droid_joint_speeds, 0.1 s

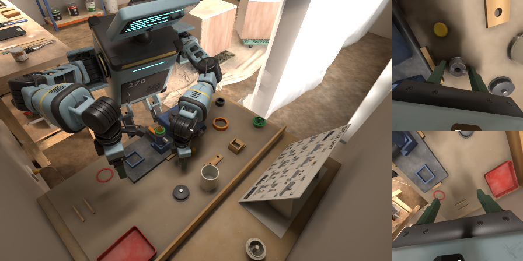R joints 146 42 -106 75 -71 99 131, 577 -317 234, 0 0 -100, 99 -17 0, 88. L joints 125 -8 -108 56 106 -79 133, 563 -73 38, 1 0 -100, 95 -31 1, 54. Torso joints 394. Base. Camera 1027 -373 835, -53 42 -74, 57 82 5

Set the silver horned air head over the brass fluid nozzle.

[0.00, 0.00, 0.00, 0.00, 0.00, 0.00, 0.00, 0.20, 0.00, 0.00, 0.00, 0.00, 0.00, 0.00, 0.00, 0.71, 0.000, 0.000, 0.000, 0.00]
